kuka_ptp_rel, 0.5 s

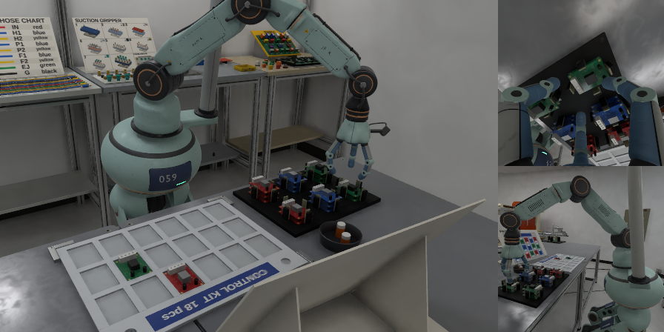R joints -39 38 81 -8 53 100, 434 367 73, 1 1 -100, 54 -84 -1, 73, tips 0 -44 146, 39 22 146, -39 22 147. Torso joints 187. Base. Camera 1119 -484 528, -74 54 -40, 57 82 5

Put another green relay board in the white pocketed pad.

PTP_REL {A1 0.26, A2 1.89, A3 0.58, A4 -0.23, A5 -2.47, A6 0.16}
GRIP(72.8)
